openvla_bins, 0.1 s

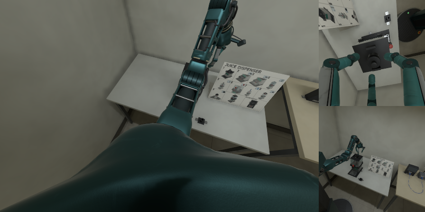R 266 -252 569, -1 47 88, -91 37 -21, 69, tips 0 -43 153, 37 21 153, -37 22 153. Base. Camera 792, 0 -47 -88

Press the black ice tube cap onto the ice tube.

135 130 124 128 128 128 120 128 128 128 128 128 128 128 128 128 128 128 128
